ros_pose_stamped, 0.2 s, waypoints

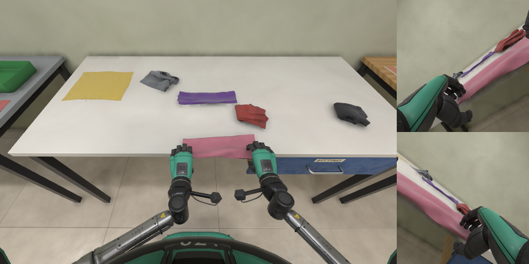R 419 -199 801, 61 1 -80, 80 1 61, 40, tips 15 19 124, 21 74 125, 4 74 125, -13 75 121, -27 77 109. L 410 40 799, 61 1 -79, -79 -1 -61, 40, tips 15 -19 124, 21 -75 125, 5 -74 125, -12 -75 122, -28 -77 109. Base. Head 0 49. Camera 104 0 1359, 61 0 -79, 0 -100 0
right_pose: {position: {x: 0.4191, y: -0.1991, z: 0.8011}, orientation: {x: 0.664, y: 0.675, z: 0.229, w: 0.223}}
right_gripper: {position: 0.0401}
right_thumb: {thumb_x: 0.0151, thumb_y: 0.0193, thumb_z: 0.1241}
right_index: {index_x: 0.0214, index_y: 0.0744, index_z: 0.1249}
right_middle: {middle_x: 0.0043, middle_y: 0.0743, middle_z: 0.1252}
right_ring: {ring_x: -0.0126, ring_y: 0.0749, ring_z: 0.1211}
right_little: {little_x: -0.0272, little_y: 0.0768, little_z: 0.1090}
left_pose: {position: {x: 0.4102, y: 0.0397, z: 0.7993}, orientation: {x: -0.675, y: 0.663, z: -0.226, w: 0.231}}
left_gripper: {position: 0.0404}
left_thumb: {thumb_x: 0.0153, thumb_y: -0.0189, thumb_z: 0.1241}
left_index: {index_x: 0.0209, index_y: -0.0746, index_z: 0.1250}
left_middle: {middle_x: 0.0046, middle_y: -0.0739, middle_z: 0.1250}
left_ring: {ring_x: -0.0122, ring_y: -0.0746, ring_z: 0.1218}
left_little: {little_x: -0.0275, little_y: -0.0769, little_z: 0.1092}
base: {forward: 0.0000, left: 0.0000, turn_left: 0.000}
head: {pan: 0.001, tilt: 0.850}

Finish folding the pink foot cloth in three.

right_pose: {position: {x: 0.4198, y: -0.1992, z: 0.8003}, orientation: {x: 0.661, y: 0.666, z: 0.246, w: 0.241}}
right_gripper: {position: 0.0400}
right_thumb: {thumb_x: 0.0147, thumb_y: 0.0190, thumb_z: 0.1244}
right_middle: {middle_x: 0.0043, middle_y: 0.0738, middle_z: 0.1251}
right_ring: {ring_x: -0.0126, ring_y: 0.0750, ring_z: 0.1211}
right_little: {little_x: -0.0271, little_y: 0.0767, little_z: 0.1089}
left_pose: {position: {x: 0.4119, y: 0.0397, z: 0.7975}, orientation: {x: -0.669, y: 0.657, z: -0.244, w: 0.248}}
left_gripper: {position: 0.0402}
left_thumb: {thumb_x: 0.0154, thumb_y: -0.0188, thumb_z: 0.1241}
left_index: {index_x: 0.0211, index_y: -0.0743, index_z: 0.1252}
left_middle: {middle_x: 0.0036, middle_y: -0.0744, middle_z: 0.1250}
left_little: {little_x: -0.0276, little_y: -0.0765, little_z: 0.1091}
base: {forward: -0.0001, left: 0.0000, turn_left: 0.000}
